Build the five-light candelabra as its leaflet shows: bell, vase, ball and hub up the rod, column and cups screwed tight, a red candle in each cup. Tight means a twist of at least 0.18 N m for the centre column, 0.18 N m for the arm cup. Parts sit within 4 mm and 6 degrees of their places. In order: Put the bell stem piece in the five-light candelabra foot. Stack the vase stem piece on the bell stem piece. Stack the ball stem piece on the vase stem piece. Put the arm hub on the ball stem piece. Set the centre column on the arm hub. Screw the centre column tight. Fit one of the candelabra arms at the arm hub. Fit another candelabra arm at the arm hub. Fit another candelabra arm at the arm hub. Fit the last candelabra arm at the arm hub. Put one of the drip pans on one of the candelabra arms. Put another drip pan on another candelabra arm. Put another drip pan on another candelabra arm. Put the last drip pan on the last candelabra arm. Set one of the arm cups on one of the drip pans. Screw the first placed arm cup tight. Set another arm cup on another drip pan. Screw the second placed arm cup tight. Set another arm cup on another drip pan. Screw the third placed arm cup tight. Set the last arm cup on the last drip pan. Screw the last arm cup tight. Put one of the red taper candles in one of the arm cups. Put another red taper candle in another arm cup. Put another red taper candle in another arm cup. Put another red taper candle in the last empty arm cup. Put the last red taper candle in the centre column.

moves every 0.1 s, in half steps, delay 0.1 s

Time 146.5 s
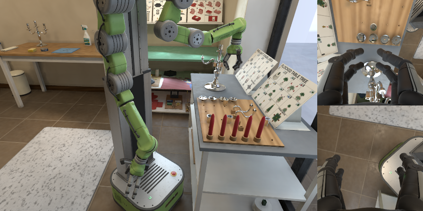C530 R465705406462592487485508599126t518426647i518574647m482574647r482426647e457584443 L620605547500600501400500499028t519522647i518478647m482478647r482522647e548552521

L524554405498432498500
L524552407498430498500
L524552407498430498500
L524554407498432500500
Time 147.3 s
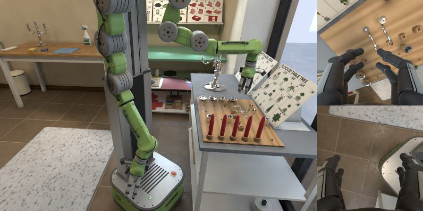C530 R465705406462592487485508599126t518426647i518574647m482574647r482426647e457584443 L631627508499600501446500416028t519522647i518478647m482478647r482522647e555554512

L519546423500442498500
L514534441498456498500
L508518466498474498500
hold
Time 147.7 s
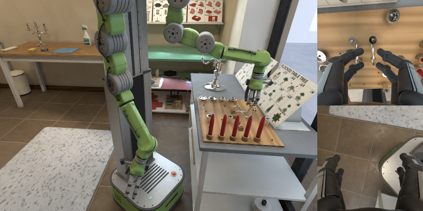C530 R465705405462592487485508599126t518426647i518574647m482574647r482426647e457584443 L635637492499600501485501401028t519522647i518478647m482478647r482522647e563554506

L498498500
hold
hold
hold
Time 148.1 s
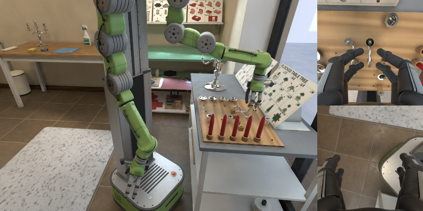C530 R465705406462592487485508599126t518426647i518574647m482574647r482426647e457584443 L636638490500600500489500401028t519522647i518478647m482478647r482522647e563554505

L500500502
hold
hold
hold
L498512502
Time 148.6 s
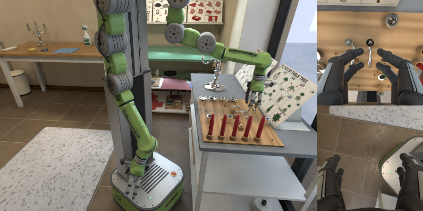C530 R465705406462592487485508599126t518426647i518574647m482574647r482426647e457584443 L636638491500600500489500401028t519522647i518478647m482478647r482522647e563555505

L498530502
L496550502
L498560500
L498566502
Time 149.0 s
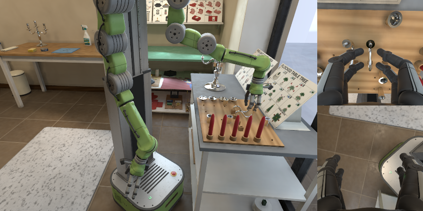C530 R465705406462592487485508599126t518426647i518574647m482574647r482426647e457584443 L636644491500600500489500401028t519522647i518478647m482478647r482522647e565556505

L498562500t500497500i500503500m500503500r500497500
L498548502t500495500i500505500m500505500r500494500
L496532500i500505500
L496516500t500495500i500505500m500505500r500494500
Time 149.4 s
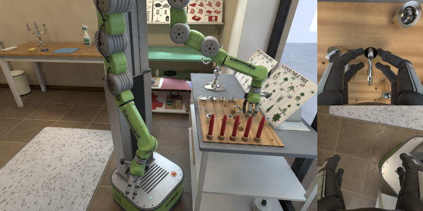C530 R465705406462592487485508599126t518426647i518574647m482574647r482426647e457584443 L636657491499600500489500401024t519520647i518480647m482480647r482520647e568560504

L498504500t500495500i500505500m500505500r500494500
Lt500495500i500505500m500505500r500494500
Lt500495500i500505500m500505500r500494500
Lt500495500i500506500m500505500r500499500
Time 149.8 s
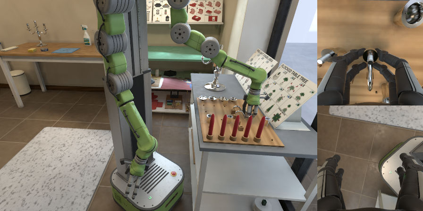C530 R465705406462592487485508599126t518426647i518574647m482574647r482426647e457584443 L636659491500600500489500401012t519513647i518486647m482486647r482513647e569561504

Lt499500500i500501499m500505500r500499499
Lt500494498i500509496m500508497r500489496
Lt500484492i500522488m500521489r500475487
Lt500475486i500533480m500532480r500464478
Lt500475485i500536478m500534478r500463476
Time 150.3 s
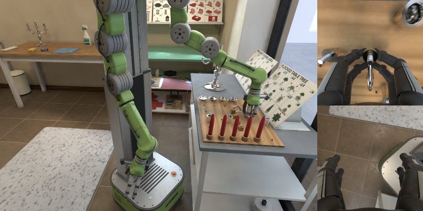C530 R465705406462592487485508599126t518426647i518574647m482574647r482426647e457584443 L636659491500600500489500401007t519511647i518488646m482489647r482512647e569561504

Lt500476486
L498488500r500464478
L498474500
L498456500
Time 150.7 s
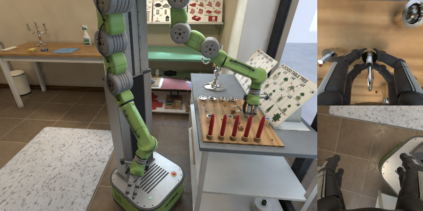C530 R465705406462592487485508599126t518426647i518574647m482574647r482426647e457584443 L636659491500600500489500401005t519510646i518489646m482489646r482511646e568560504

L498446500
L498452500e484492503
L498466500
L498482502500498500500
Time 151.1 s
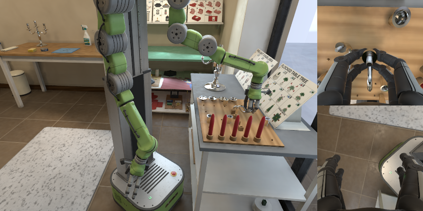C530 R465705406462592487485508599126t518426647i518574647m482574647r482426647e457584443 L636649491501600500489500401005t519510646i518489646m482489646r482511646e565558505

hold
hold
hold
L500472504500502500500
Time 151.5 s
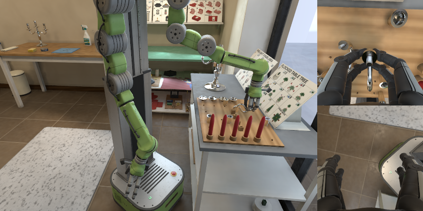C530 R465705406462592487485508599126t518426647i518574647m482574647r482426647e457584443 L636647491501600500490500400005t519510646i518489646m482489646r482511646e564558505

L499444510
L500422528500502500500
L501414550500504500500
L503418572
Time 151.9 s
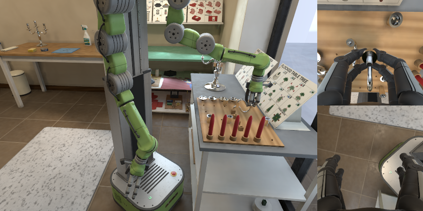C530 R465705406462592487485508599126t518426647i518574647m482574647r482426647e457584443 L636638493501600500489500401005t519510646i518489646m482489646r482511646e562555507

L505428584500504502500
L508440595
L507450601502504502500
L507460605
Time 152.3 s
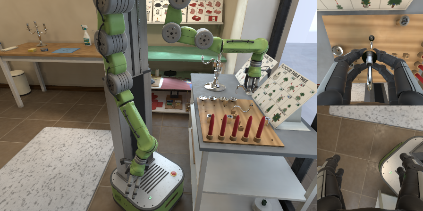C530 R465705406462592487485508599126t518426647i518574647m482574647r482426647e457584443 L637623510501600499486500401005t519510646i518489646m482489646r482511646e560550512

L507466607500504500500
L507472607500504500500
L505476607502504500500
L505480609502504500500
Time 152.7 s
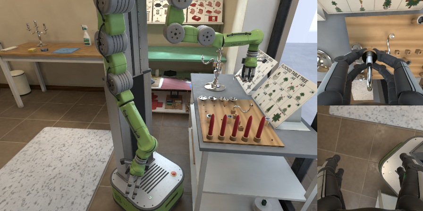C530 R465705406462592487485508599126t518426647i518574647m482574647r482426647e457584443 L639616532500600499484499401005t519510646i518489646m482489646r482511646e563547519

L507480609
L507482609502504500500
L505482609
L505482607502504500500
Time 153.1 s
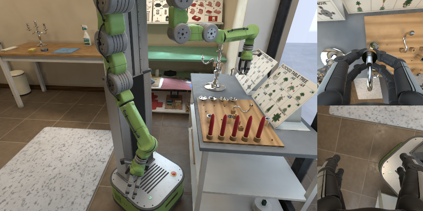C530 R465705406462592487485508599126t518426647i518574647m482574647r482426647e457584443 L641612554500600499481499402005t519510646i518489646m482489646r482511646e569545528

L505480607e531486554
Re496502504 L505480607502504498500e530484558
Re498500502 L505478607502504498500e530486560
Re500496500 L507476607502504498500e532482564
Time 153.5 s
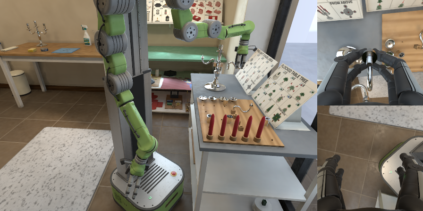C530 R465705406463592487485508599126t518426647i518574647m482574647r482426647e457585443 L643609577500600499478499402005t519510646i518489646m482489646r482511646e576541540

Re500498500 L507478603e532474564
L506482589502502498500
L504484568502502498500i500535479m500534477r500465478
L500490536
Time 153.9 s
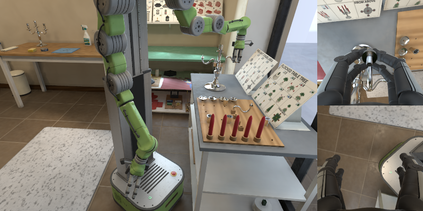C530 R465705406463592487485508599126t518426647i518574647m482574647r482426647e457584443 L645605598500600499476499403005t519510646i518489646m482489646r482511646e582535554

L499494512
L498498498
hold
Re509490489 L496498500
